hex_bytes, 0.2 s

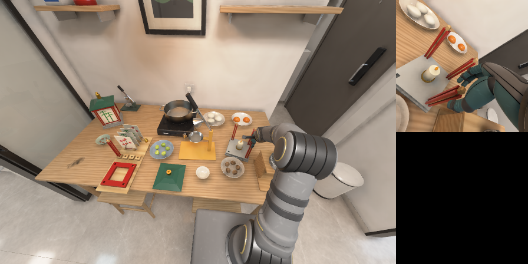R 326 611 500, 1 100 -1, 38 1 92, 40, tips 13 13 105, 20 65 106, 6 66 105. Base. Head 6 46. Camera 789, 0 72 70, 100 0 0

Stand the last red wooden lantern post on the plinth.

8DD7606BC7FE7FF7D780A800800800800800800800800800800800800800800
